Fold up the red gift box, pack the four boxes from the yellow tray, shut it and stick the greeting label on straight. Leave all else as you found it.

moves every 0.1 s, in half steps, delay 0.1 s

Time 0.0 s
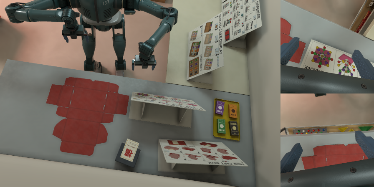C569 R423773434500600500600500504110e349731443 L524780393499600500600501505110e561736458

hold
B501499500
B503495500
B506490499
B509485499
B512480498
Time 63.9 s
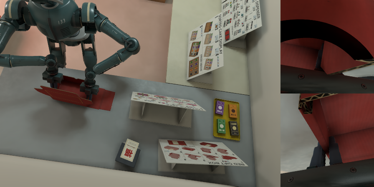C569 R384818369490586449598499480009e315755388 L439827353489582444598501482002e506758419

hold
R498522498500500502508
R498540498
R498546500
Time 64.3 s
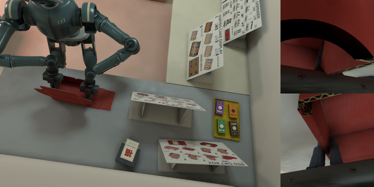C569 R384819368490585449598499479010e316756388 L439827353490582444598500482002e506758419

R500544500502498500500
R500540500
R500536500
R500538500
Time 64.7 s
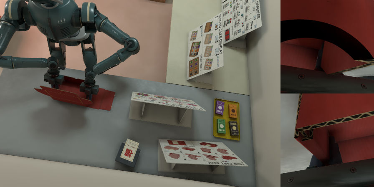C569 R384824368490585448598500480010e317759388 L439827353490582444598500482002e506758418

R500536498
R500534498
R500536498500498502510
R498536498500498502504
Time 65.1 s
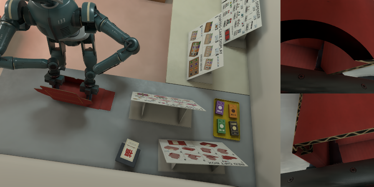C569 R384826369490586450598499479010e317760388 L439827353490582444598500482002e506758418

hold
R498534496
hold
hold
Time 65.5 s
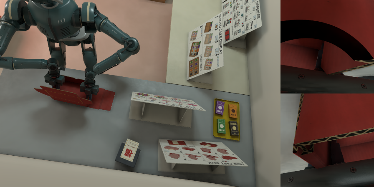C569 R384827369491587452598499480014e316761388 L439827353490582444598500482002e506759418

hold
R496532494492500504500
R496530494492500504497
R496522494
R496514494492500504497
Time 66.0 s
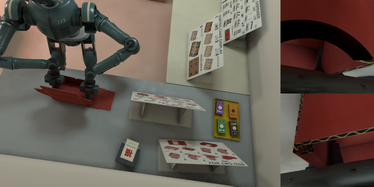C569 R384827369491587452598499480011e316761388 L439827353490582444598500482002e506759418

R498512494
hold
hold
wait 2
L500510500500502500522
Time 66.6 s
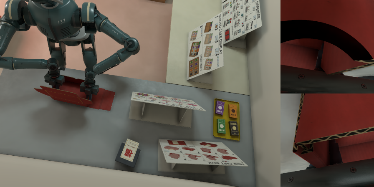C569 R384827369491587452598500480010e316760388 L439827353490582444598500482002e506759419

L500506500500502500526
hold
hold
L502504500500500500500
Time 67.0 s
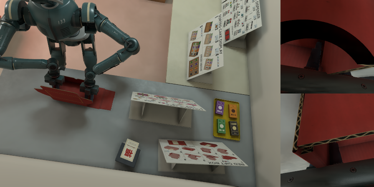C569 R384827369491587452598499480010e316760388 L439827353489582444598500481028e506759418

L502500502
L506480514504500500500
L509456526510500498500
L511440530512502498500
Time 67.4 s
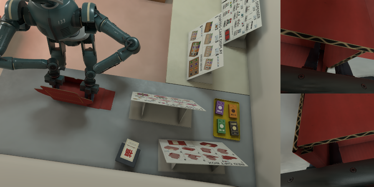C569 R384827369491587452598499481010e316760388 L439824355490584446598500481028e507758419

L509440532514502498500
L511442532514500498500
L515444528516500496496
L532446513518500496500
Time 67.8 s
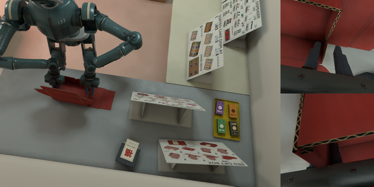C569 R384827369491587452598499481010e316760388 L441812362491589455598500481028e510752424

L552452499520500496489
L574472483526500495500
L588494474530500493492
L593512472530500493500
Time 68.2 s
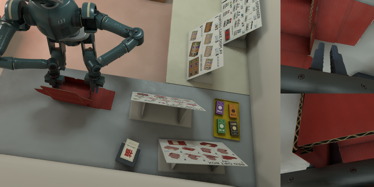C569 R384827369491587452598499481010e316760388 L453803361493595469598501480009e512748428

L596520474528500493495e498500496
L594528474526500493500e492500486
L588534474524500494500e490502482
L572540479524500494500
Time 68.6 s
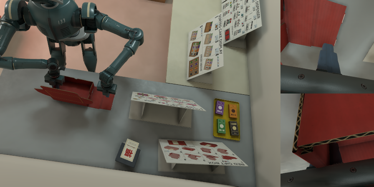C569 R384827369491587451598499481010e316760388 L473808356497599489598501480000e512748428

L556540483520500496500
L532526489
L512510496504500498500
hold
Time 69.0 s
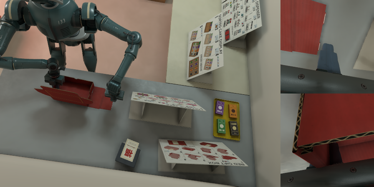C569 R384827369491587451598499481010e316760388 L482814353499600500598501480000e509750423

hold
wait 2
L498502498
L498504496
hold
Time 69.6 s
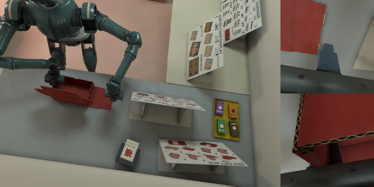C569 R384827369491587451598499481010e316760388 L482814353500600500598500480000e509750423

hold
hold
L500534502500498500500
L500566506
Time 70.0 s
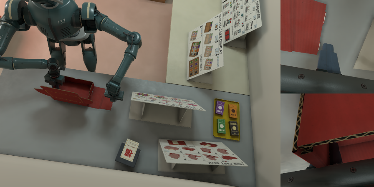C569 R384827369491587451598499481010e316760388 L482814353500600500598500480000e509750422

L498576506500498500500
L496558500
L494538498
L494522500
